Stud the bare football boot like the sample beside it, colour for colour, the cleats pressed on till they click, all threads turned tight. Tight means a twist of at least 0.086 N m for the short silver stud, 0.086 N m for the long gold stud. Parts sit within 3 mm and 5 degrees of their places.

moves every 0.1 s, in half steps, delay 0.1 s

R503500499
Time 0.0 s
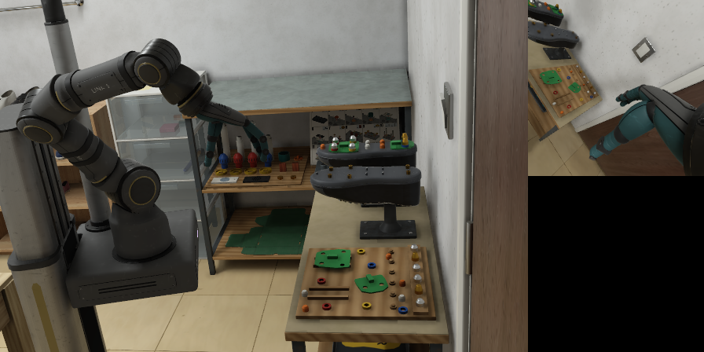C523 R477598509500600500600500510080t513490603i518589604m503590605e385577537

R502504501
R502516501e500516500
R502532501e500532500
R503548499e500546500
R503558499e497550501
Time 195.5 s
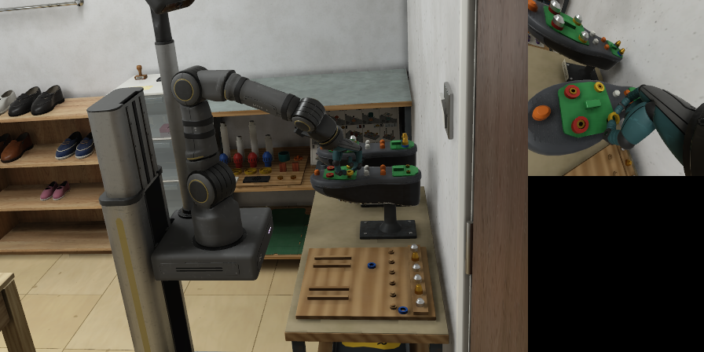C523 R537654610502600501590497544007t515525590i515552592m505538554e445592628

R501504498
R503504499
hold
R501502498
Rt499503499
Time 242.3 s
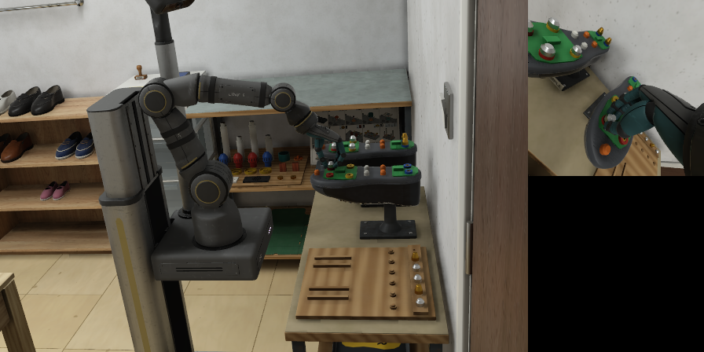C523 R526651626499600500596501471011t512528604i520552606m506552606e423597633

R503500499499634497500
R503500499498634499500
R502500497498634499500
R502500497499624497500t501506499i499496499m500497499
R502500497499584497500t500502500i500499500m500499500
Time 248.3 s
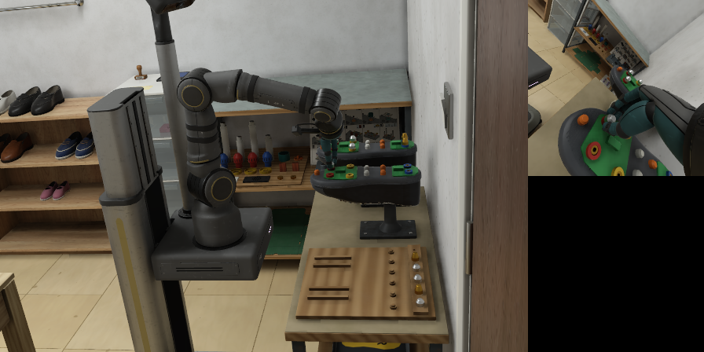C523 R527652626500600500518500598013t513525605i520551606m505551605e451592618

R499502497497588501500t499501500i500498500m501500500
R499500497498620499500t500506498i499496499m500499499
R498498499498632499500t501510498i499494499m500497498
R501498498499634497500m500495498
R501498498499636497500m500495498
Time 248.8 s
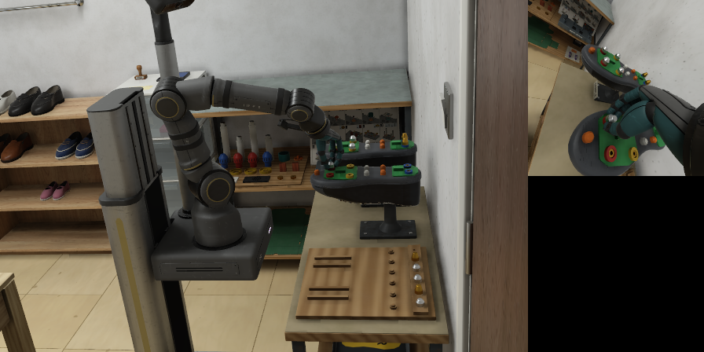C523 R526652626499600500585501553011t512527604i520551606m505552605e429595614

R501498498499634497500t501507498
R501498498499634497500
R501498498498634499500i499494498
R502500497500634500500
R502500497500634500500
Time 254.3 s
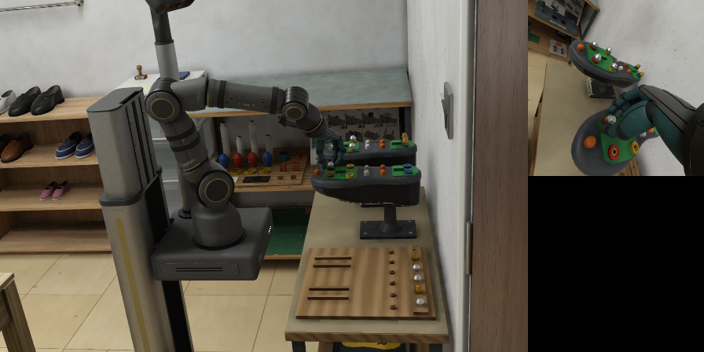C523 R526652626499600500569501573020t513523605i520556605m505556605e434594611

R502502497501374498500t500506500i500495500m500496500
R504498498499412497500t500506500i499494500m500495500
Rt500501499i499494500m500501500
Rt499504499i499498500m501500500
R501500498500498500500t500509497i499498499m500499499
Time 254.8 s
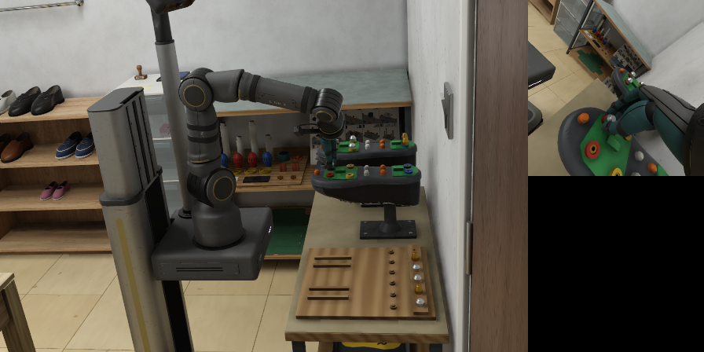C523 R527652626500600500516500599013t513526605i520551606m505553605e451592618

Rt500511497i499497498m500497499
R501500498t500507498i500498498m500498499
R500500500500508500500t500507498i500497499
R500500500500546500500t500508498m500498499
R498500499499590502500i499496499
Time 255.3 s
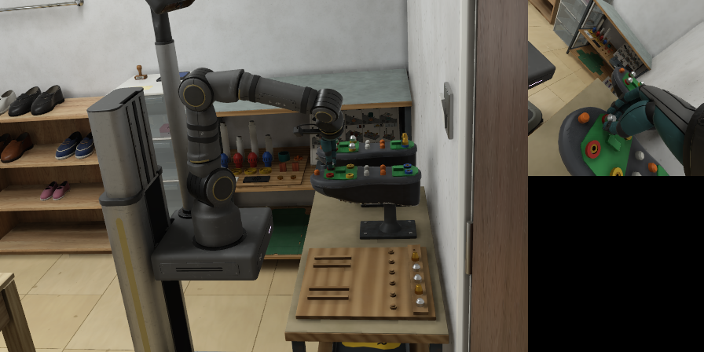C523 R527652626500600500524500597012t513527605i520551605m506552605e448592616

R498500499500620500500
R500500500500632500500t501509498m500497499
R500500500499634497500m500496499
R501500498499634497500
R501500498501634498500
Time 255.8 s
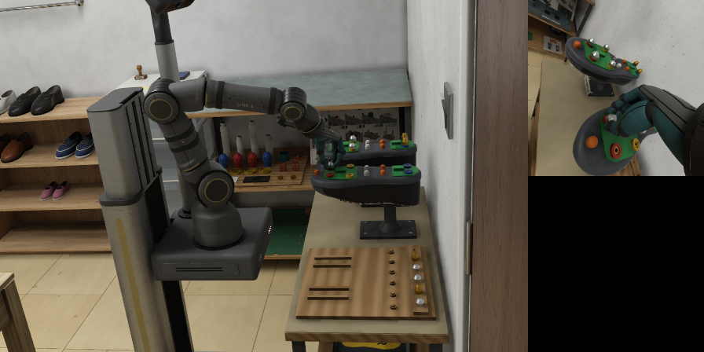C523 R526652626500600499594501534011t512529605i520552606m506553605e425596616

R503500499500634500500i499494498m499495498
R503500499500634500500
R503500499500634500500
R503500499501634498500
R502500497499634497500
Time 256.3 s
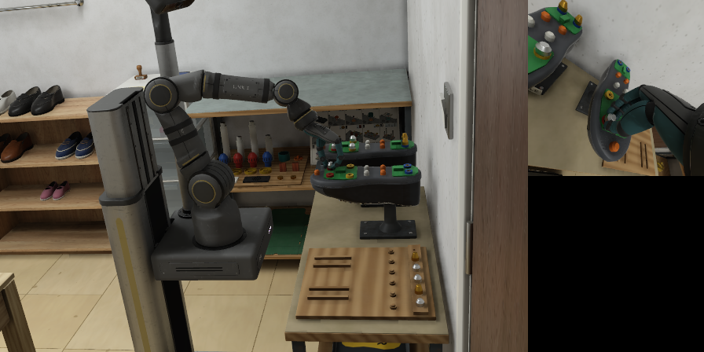C523 R526652626499600500577501436011t513528605i521552605m505552605e427597638

R502500497499634497500
R502500497498626499500t501507498i499496499m500498499
R502500497500588500500t500503499i500499500m500499500
R499500497501536498500t500500499i500501500m500501500
R499500497503466499500t501500500i500502500m500502500
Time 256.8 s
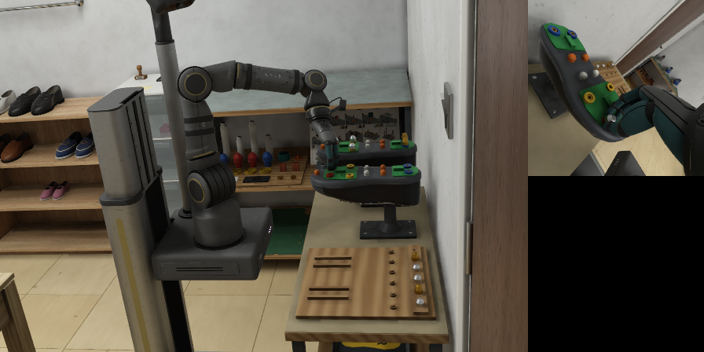C523 R527652626500600500509500400013t512526605i520551605m505551605e445593638

R498500499502412501500t501499500i500503500m500503500
R500498500502380501500t500499500i500504500m500504500
R501496498500370500500t500497500i500504500m500504500
R501494498501366498500m500501500
R499496497501366498500i500501500
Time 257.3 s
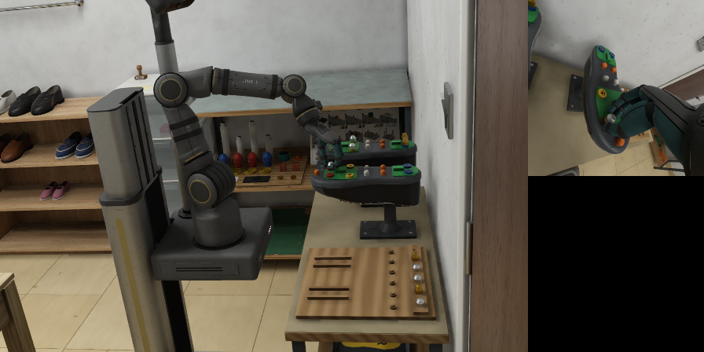C523 R526652626499600500580501440020t512523605i520556605m505556604e426597638

R499498497501366498500m500500501
R501500496500368500500
R503502495500366500500t500500499
R503502495500366500500
R503504495500366500500
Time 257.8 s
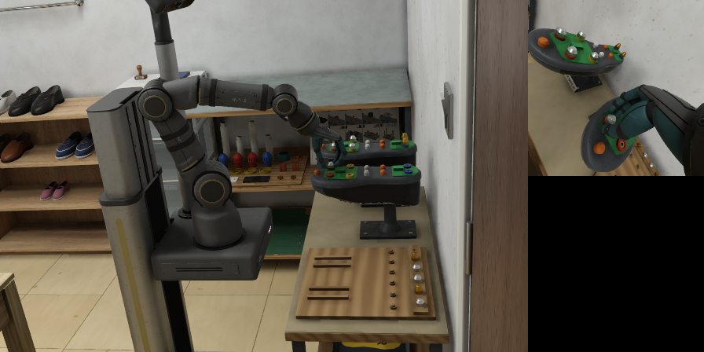C523 R526651626499600500596501529021t512522605i520556605m505556605e424596620

R502502497499366497500t500503500i500497500m501497500
R502502497501366498500t500504500i500495500m501495500
R504502498501374498500m500495500
R503500499501412498500t500504500i499495500m500499500
R501500498499464497500t500504500i499495500
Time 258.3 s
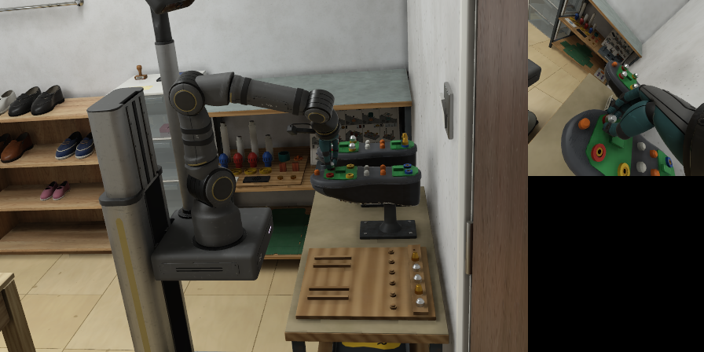C523 R527652626500600500522500598014t513525604i520552605m505552606e449592616

R499500497500534500500t500499500i500497500
R499502497499588502500t500504499i500499499m500496499
R498500499500620500500t501506498i499498498
R498498499498630499500t501505499i499499499
R501498498499634497500i499498499
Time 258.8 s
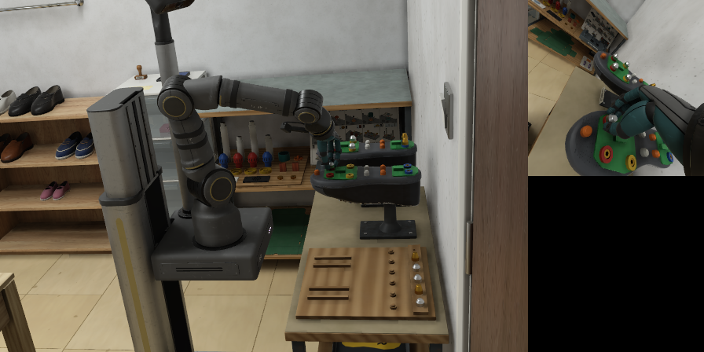C523 R526652626499600500572501569012t513527604i520551605m506553606e433595611

R501498498498634499500t501505499i499497500m500495498
R501498498498634499500i499496499m500494497
R501498498498634499500t500506498i499495499
R501500498498634499500
R501500498498634499500
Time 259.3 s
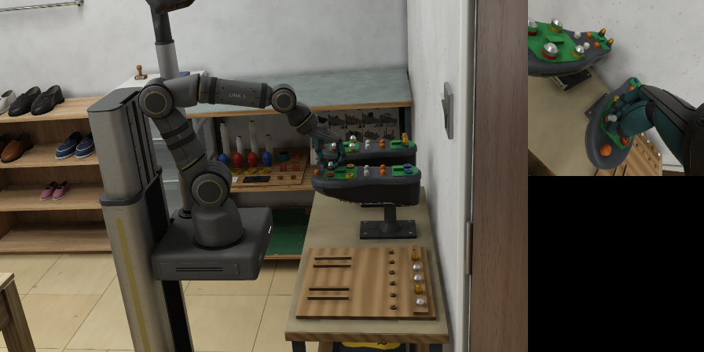C523 R526652626499600500596501473012t513528604i520551606m506553606e423597630

R501500496498636499500
R501500496498636499500m499494498
R499500497498636499500
R499498497498626499500t500505499i500497499m499496499
R499498497498588499500t500502500i500499500m500499500
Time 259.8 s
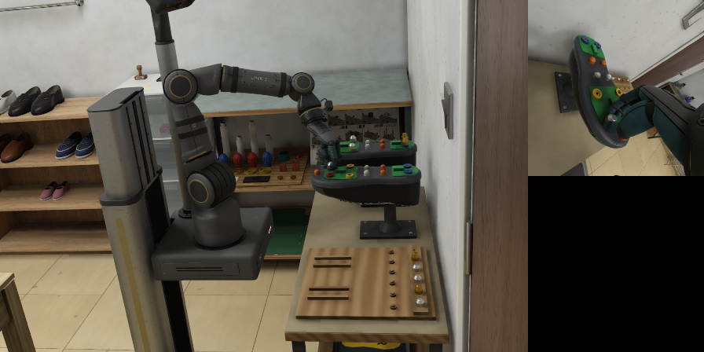C523 R527652626499600500526500403011t513527604i520551605m505551605e440594639

R499498497501536498500t500499500i500501500m501501500
R499498497500466500500i500502500m501503500
R499498497502412501500t500499500i500503500m501503500
R498496499502380501500t500498500i500503500m500504500
R499496497501368498500
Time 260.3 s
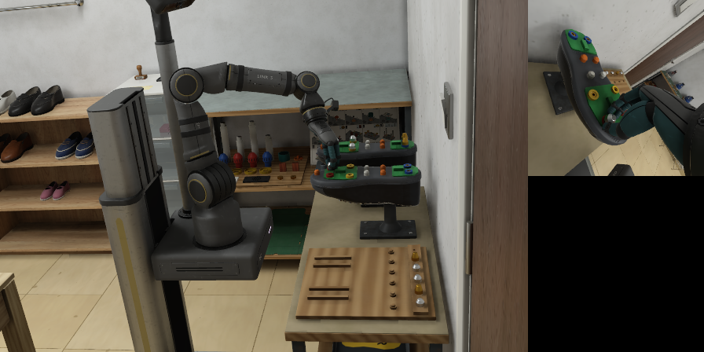C523 R526652626499600500549501413017t513525605i520554606m506554606e434595641

R501496498501366498500
R501496498501366498500i500502500
R502498497500368500500
R501500496500368500500
R501502496500366500500t500499500
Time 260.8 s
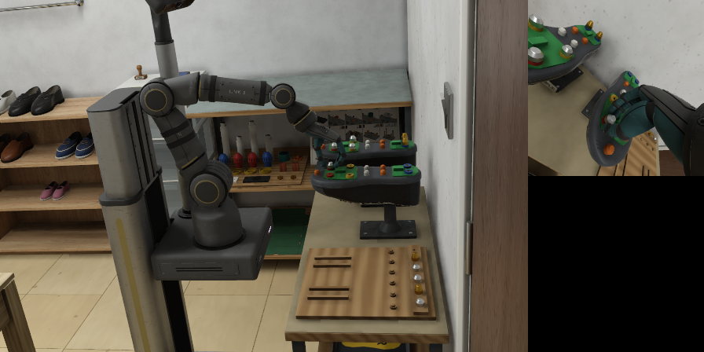C523 R526651626499600500600501498020t513523605i520556606m506556605e422597624

R502502497500366500500
R503504495500366500500
R503504495501366498500t500503500i500496500m500497500
R502502497501366498500t500505500i500494500m500494500
R504500498501374498500i500494500
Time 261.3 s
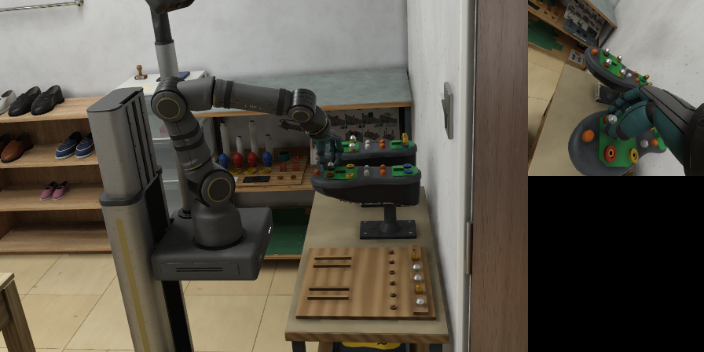C523 R526652626499600500552500585017t513525605i520554606m506554606e439594611

R503500499499412497500t500505500i500493500m499499500
R501500498501456498500t499500500i500493500
Rt500504499i499497499m500497499
R501500498500498500500t500509497i499497498m500495498
Rt501507498i499499498
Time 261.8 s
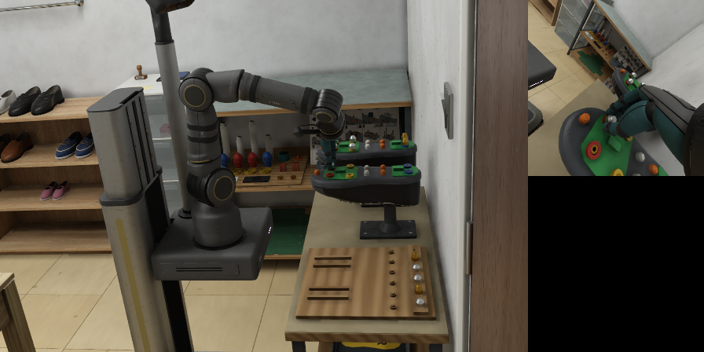C523 R527652626500600500516500599012t513526605i521550606m506552606e451592618

Rm500497499
Ri499497499
Rt500510497i498495498m500495498
R501500498t501515495i498493498m499492497
R501500498500502500500t501516495
Ri499493498
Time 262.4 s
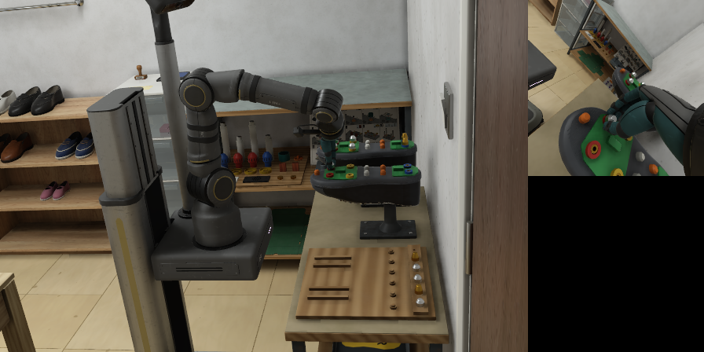C523 R527652626500600500516500599010t513527604i520550605m505551605e451592618

R501500498500516500500
R503500499500538500500i499492497
R501500498500556500500t501516494m500492497
R501500498500566500500t501515495m500493497
R501500498500570500500
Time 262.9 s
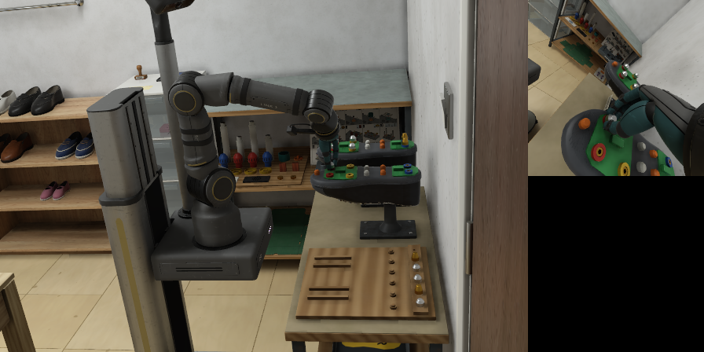C523 R526652626500600500544500590010t513528604i521549605m505551606e442593612

R503500499500570500500i498493498m500492497
R503500499500570500500
R501500498500570500500
R501500498500570500500t501516494i498493497
R501500498500570500500t501514495
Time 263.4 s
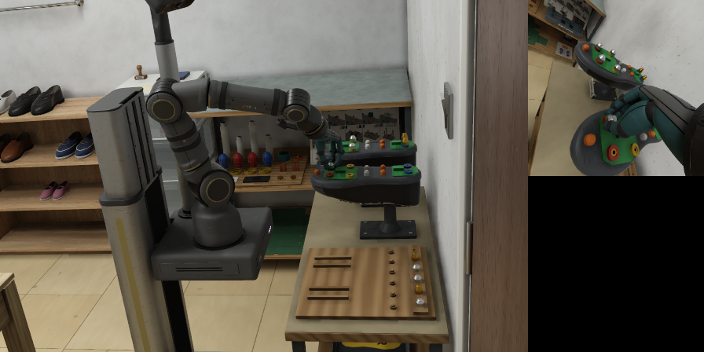C523 R526652626500600500584500554010t513528604i521549605m505552606e428596612

R502500497500570500500t502514495
R502500497500570500500t503516494i498492497m500490495
R502500497500570500500t503519493i498491497m499489495
R502500497500570500500t504521492i498490497
R502500497500570500500
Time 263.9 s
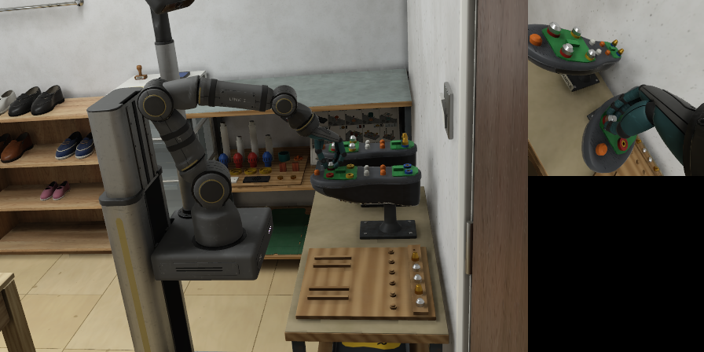C523 R526652626500600500600500508009t512528604i521549605m505552606e423597621

R502500497502570501500m500489495
R502500497502570501500
R502500497502572501500
R501500496500572500500
R501500496500572500500t508521491m499488494
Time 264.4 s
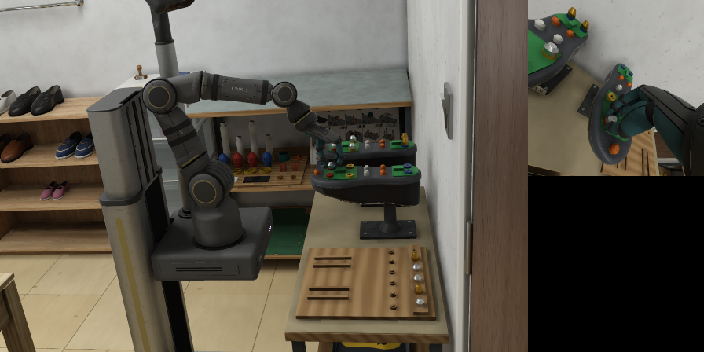C523 R527652626500600500587500450009t509528604i521548605m506552606e424597636

R501500496499572502500
R501500496501572503500
R501500496502572501500
R499500494502570501500t510521492
R499498494500556500500
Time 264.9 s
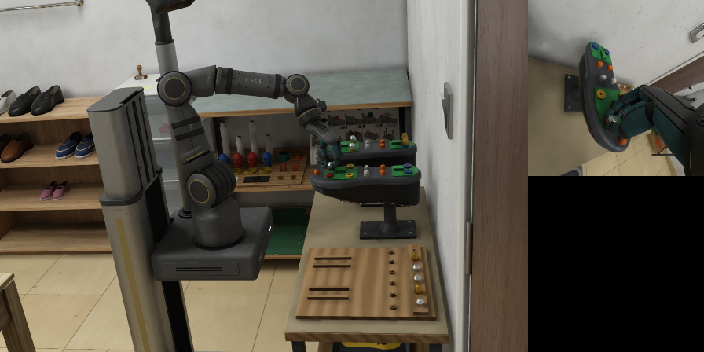C523 R527652626501600500549500413008t509529604i521547605m505552605e434595641

hold
R499498494502514501500t512521491i497493496
hold
hold
Rt504520492i498494498
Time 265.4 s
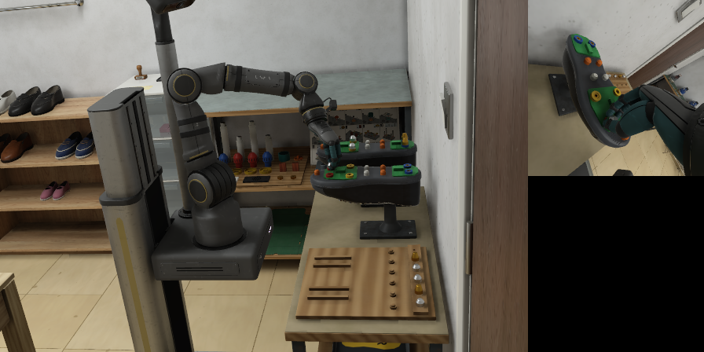C523 R528652626501600500536500407000t521535602i520545603m505551605e438595641

R492498497t494513495i498494498m500489495
R498500499500500500500
R500500500i498492497m500490496
hold
Ri499492497m499490496
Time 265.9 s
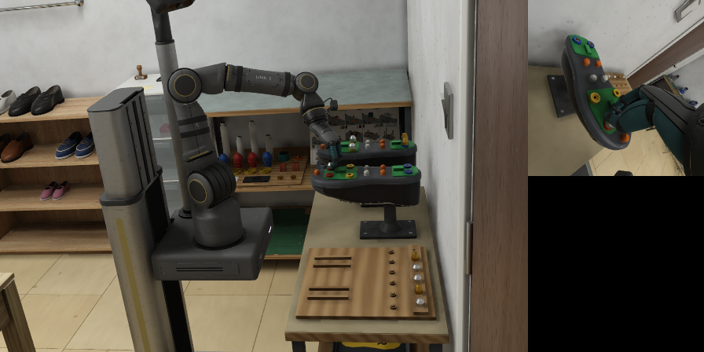C523 R528652626502600499536499407000t522539601i520546604m505549605e438594641

Rt494510495i499491497
R500500500500500500500m499489495
Ri498492497
Rt494509495i498493497
Rt494509495
hold
Rt494508496i498493497
R493500503502498504500t493501498i499498498m499495497
R490500505504494505500t492489502i500507501m500504500
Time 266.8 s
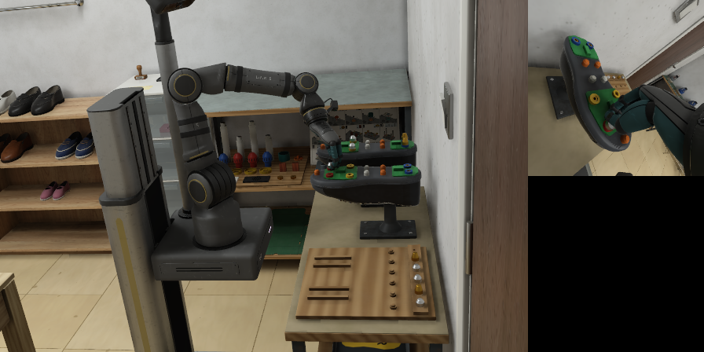C523 R528652625502600499536498407000t522540600i519546605m505547605e438594641

R488500504501484506500t491480504i501513502m500510501
R489498502502470504500t490477505i500512502m500511501
R490500501501442503500t488474506
R490502501501412503500t486473506i500503500
R494502498501392503500t487480502i500500499
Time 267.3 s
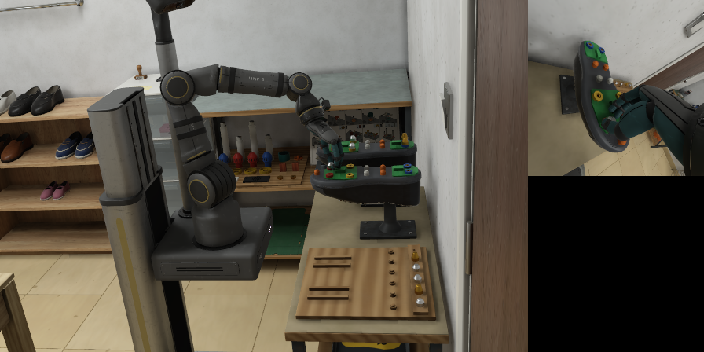C523 R527652626500600500563499423027t512518604i520559607m505557605e430596640

R499500497502386501500t498498500m501503500
R503498499502386501500t503506500
R504498498500386500500t505509500m501504501
R501498498500384500500i500499500m500500501
R502500497500384500500t502504500m500499500
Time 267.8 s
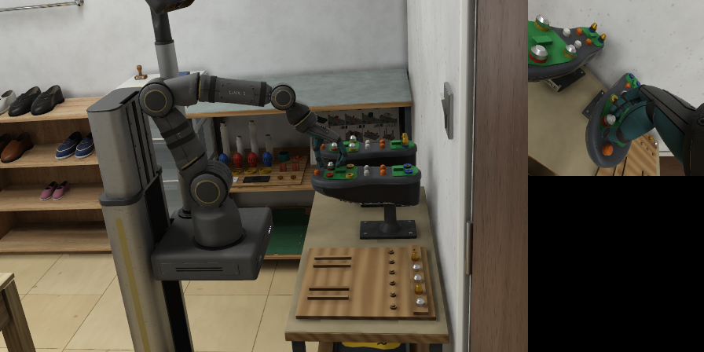C523 R526651626500600500600500501027t512519605i520559606m506559605e423597624

R502502497500384500500
R502504497500386500500
R502504497500386500500
R502502497500386500500t500502500i500497500m500498500
R502502497500386500500t500505500i500494500m500495500
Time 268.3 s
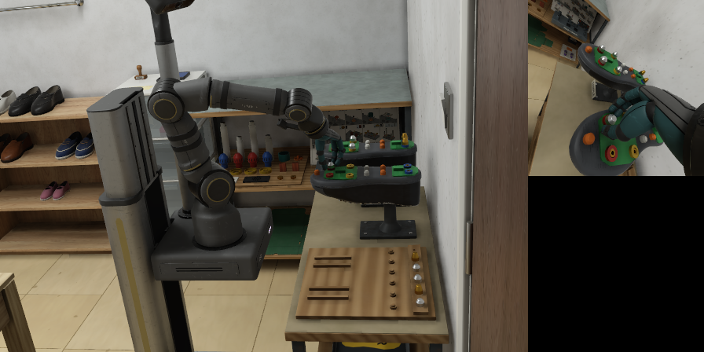C523 R526652626499600500562501578024t513521605i520557606m506558605e436594611

R501502498501392498500
R503500499501424498500t500505500i500494500m500495500
Rt500504500i500494500m500495500
Rt500499500i500494500m500495500
R499500497500504500500i500499499m500497500
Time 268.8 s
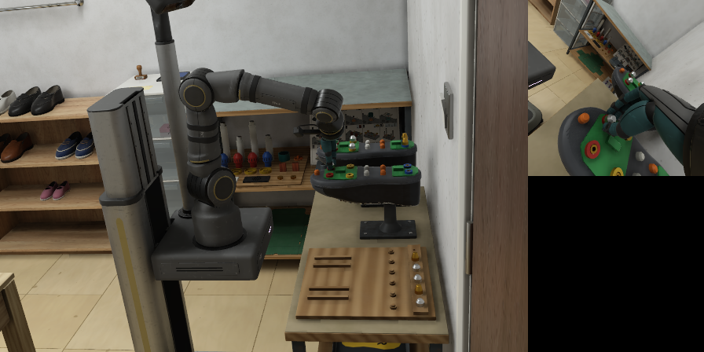C523 R527652626500600500516500599013t513525605i520550606m506551605e451592618

R499502497500524500500t500509497i499495498m499497498
R499502497500546500500t501518494i498492497m499494497
R499500497500562500500t502523491i498488495m499491495
R501500498500568500500t502515496i498491497m500493497
R501500498500568500500i498492497
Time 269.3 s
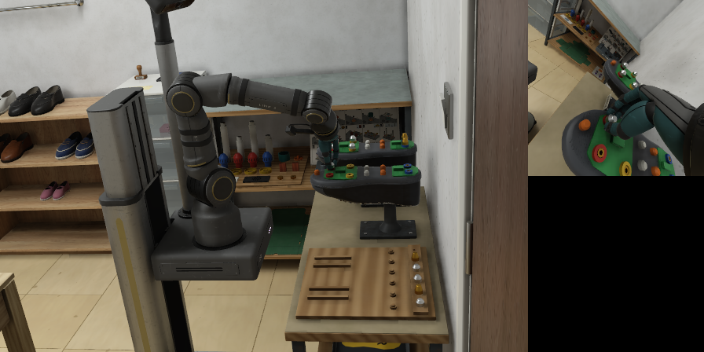C523 R526652626500600500548500588010t510527604i521548605m505551605e440593611

R501498498500568500500t505514496
R502500497500568500500t506515495m499492496
R502500497500568500500t507517494i498492497m499490496
R502500497498568499500t508519493i498491496m499489495
R502500497500570500500t509520493i498490496
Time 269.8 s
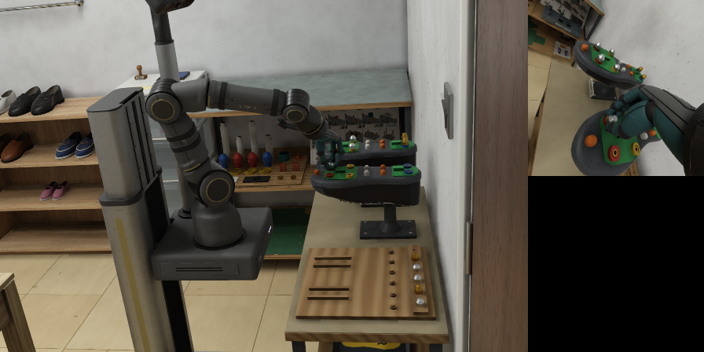C523 R526652626500600500585500552009t509528604i520548605m505552605e428596613

R502500497500570500500m499488494
R503500495500570500500t510519493
R503500495500570500500
R504500493500570500500t507520492m500485493
R504498491500570500500
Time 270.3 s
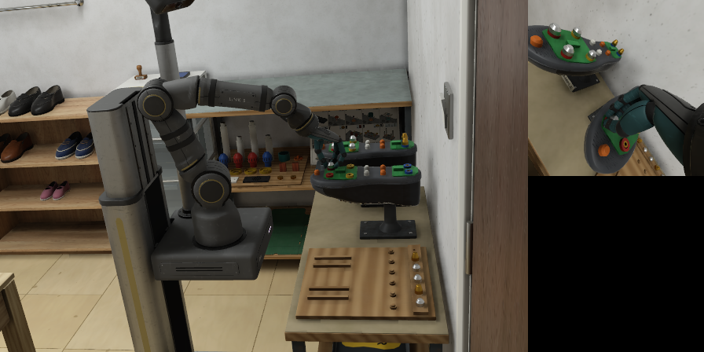C523 R526652627500600500600500507004t517532603i520544604m504553605e423597621

R502498489499570502500t497513495m500484493
R499500490499570502500t496514494i498494498m499488495
R498500489499566502500
R498500489500546500500
R496500488
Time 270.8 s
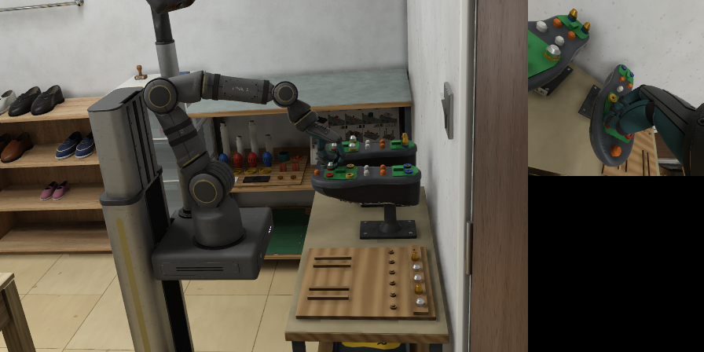C523 R527652627501600500590499457001t519534603i519543604m507553606e424597634

Rt497516493i498494497m498487494
hold
hold
hold
R499498497500500500500
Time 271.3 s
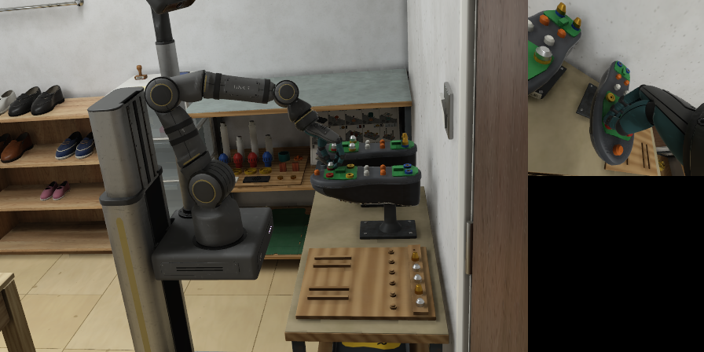C523 R527652627501600500588499452001t518534603i519543604m507552606e424597636

hold
hold
R497500493
R499500497500500500500
Ri499493497m498488495
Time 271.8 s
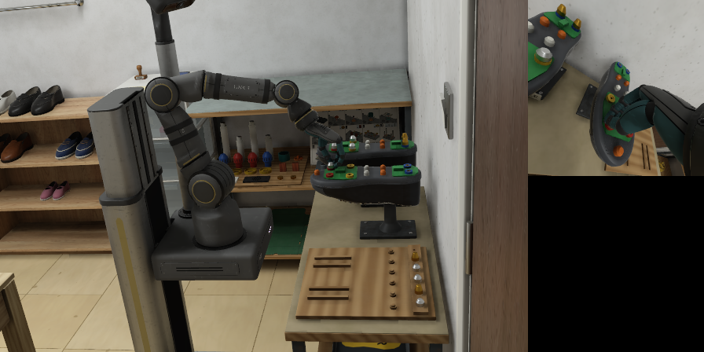C523 R528652627502600500588498452000t518535602i518543604m507551605e424597636

hold
hold
R494500491499498504500t497513493i499493497
R492502487501496506500t497509495i500496498m499491496
R490500486501486506500t495497499i501505500m499498498
R492500487499472504500t494486502i501513502m499505500
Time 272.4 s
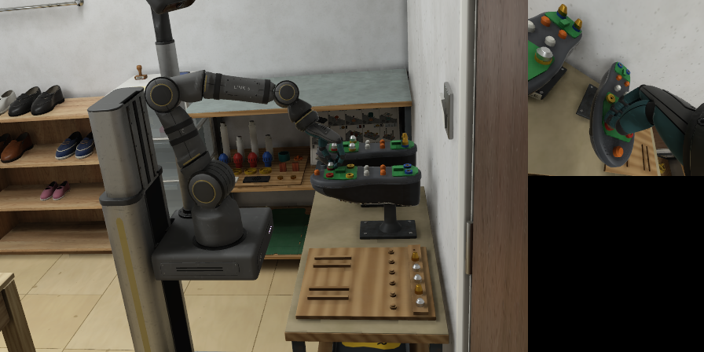C523 R528652627501600500589499455000t520536602i520545604m506551606e424597635

R492500490499442504500t493483503i501514502m499507500
R495498492501412503500t490482503i500511501m500507500
R501498496502392501500t492488501i500505500m500504500
R503498499500384500500t498497500m500501500
R501500498500384500500t501502500
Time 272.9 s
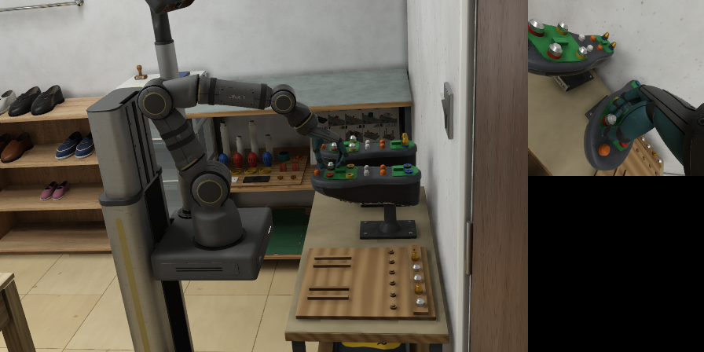C523 R527652626500600500600500508029t511517604i520559606m505558605e423597624

R501502498500384500500i500499500
R502502497500384500500t501503500
R502502497500384500500t501503500i500496500m500497500
R502502497500384500500t500505500i500494500m500495500
R501502498501392498500i500494500m500495500
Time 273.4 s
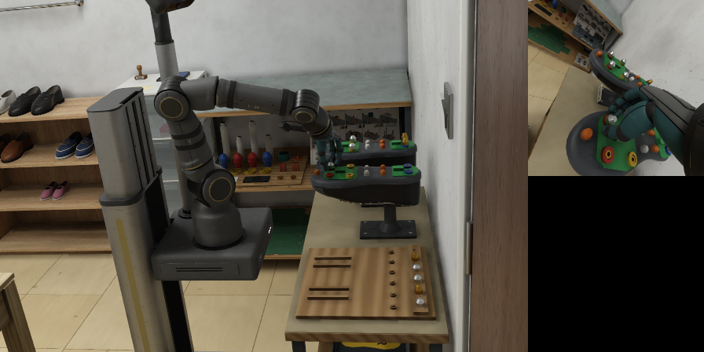C523 R526652626499600500548501588021t512522604i520556606m505556605e441593612

R501500498501426498500t500504500i500494500m500495500
R501500498501464498500t500504500i500494500m500495500
Rt500502500i500494500m500495500
R501500498500504500500t500501499i500498499m500499499
R501500498500526500500t501508498i499495498m500496498
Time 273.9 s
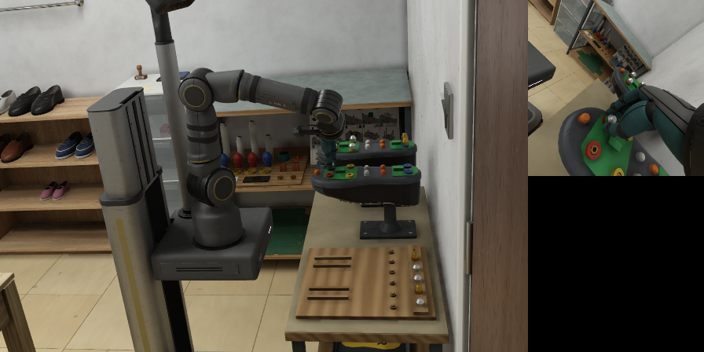C523 R527652626500600500517500599013t512525605i521549606m505551606e451592617

R499502497500548500500t502517494i498492496m500493496
R499500497500564500500t502522492i497489496m499490495
R501500498500572500500
R501500498498574499500t504520493m499489495
R503500499498574499500t507520493
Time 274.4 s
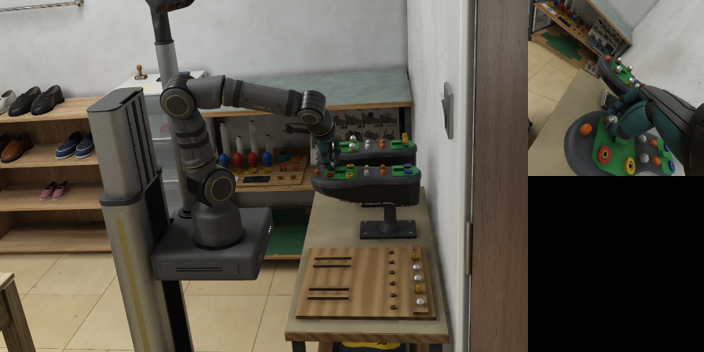C523 R526652626500600500559500581009t509527604i520547605m505551605e437594610

R504500498500574500500
R504500498500574500500
R504500498500574500500
R502500497500570500500t511520492m500488494
R502500497500550500500
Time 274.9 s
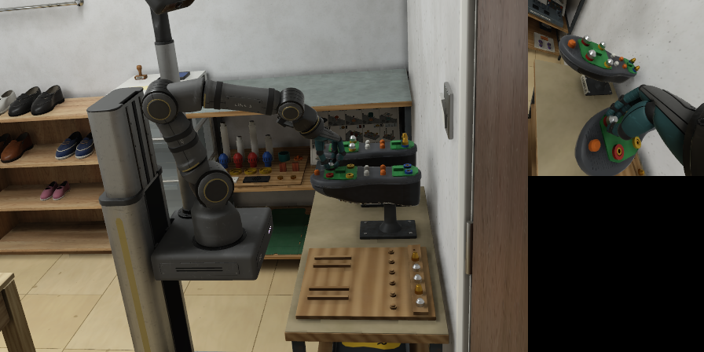C523 R526652626500600500593500536008t507528603i520547605m505551605e426596615

hold
Rt513519492
hold
hold
hold
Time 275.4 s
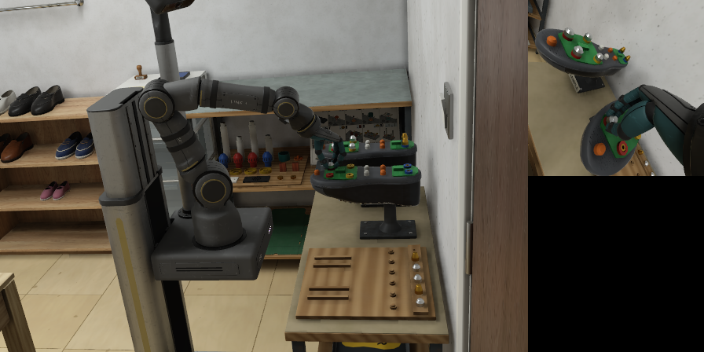C523 R526652627500600500597500526008t514528603i520546605m506552605e424596618

R502500497
Rt497512496m498486494
Rt494509497i499492497m499489496
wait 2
R497500491500498500500t494503499i499496498m499493497
R498500489500496500500t492492503i500504500m499501499
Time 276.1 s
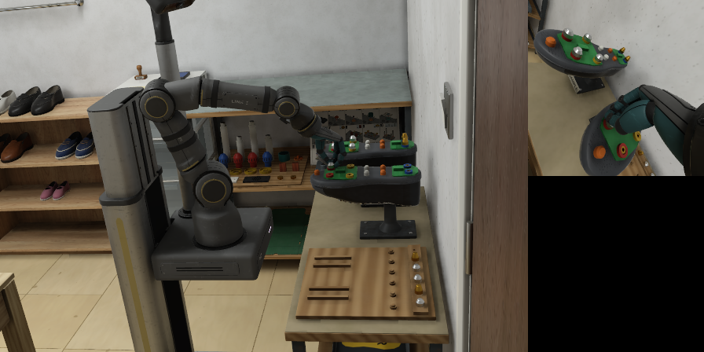C523 R527652627500600500597500526000t521539600i520545605m506550605e424596618

R498500489499486502500t491483504i500511501m500507500
R499500490501474503500t491481504i500512501m500508500
R501500491501444503500t489479503m500507500
R502498494502416501500t490486501i500504500m500503500
R501500498500396500500t497496500
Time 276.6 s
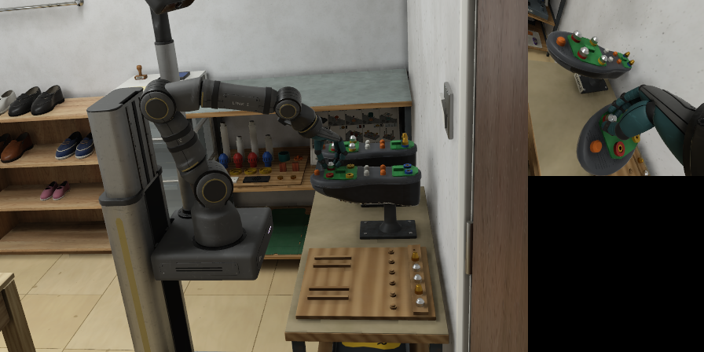C523 R526652626500600500588500547025t513520604i520558606m505558605e429596612

R501500498500392500500t501506500i500496500m500497500
R503500499500390500500t502508500i500494500m500495500
R503500499501394498500t502507500i500494500m500495500
R502500501501424498500t501505500i500493500m500495500
Rt501504500i500493500m500495500
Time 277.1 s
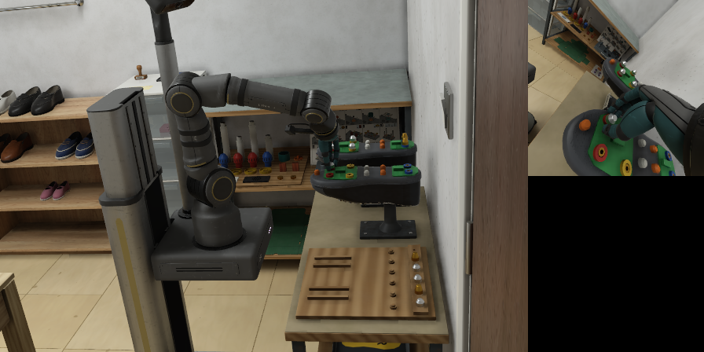C523 R527652626499600500533500595018t512523604i520553606m505554605e445593614

Rt500504500i500499499m500495500
R499500497500502500500t500499500m500497500
R501500498500520500500t501508498i499494498m500497498
R501500498500542500500t502514495i498490497m499494496
R499500497500558500500t502516494i498489497m499493496
